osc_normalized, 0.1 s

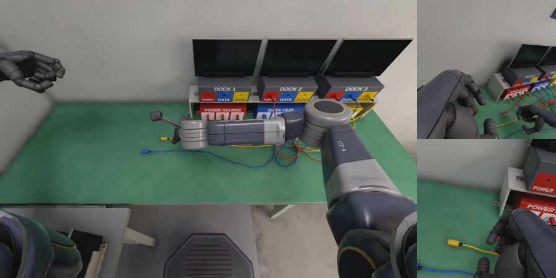R 490 123 902, 8 46 -88, 98 -18 -1, 11, tips 18 28 106, 17 65 108, 6 44 74, -10 40 66, -21 39 60. L 479 386 1140, -16 -82 -56, -98 19 0, 12, tips 18 -28 107, 17 -66 108, 6 -43 74, -10 -40 66, -21 -39 59. Base. Head 0 54. Camera 107 2 1408, 59 0 -81, 0 -100 0

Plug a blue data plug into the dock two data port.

[-0.015, 0.130, -0.070, -0.003, 0.004, 0.057, 0.76, 0.000, 0.000, 0.000, 0.000, 0.000, 0.000, 0.000, 0.000, 0.000, 0.000, 0.000, 0.000, 0.000, 0.000, 0.000, 0.000, 0.000, 0.000, 0.000, 0.000, 0.000, 0.76, 0.000, 0.000, 0.000, 0.000, 0.000, 0.000, 0.000, 0.000, 0.000, 0.000, 0.000, 0.000, 0.000, 0.000, 0.000, 0.000, 0.000, 0.000, 0.000, 0.000]
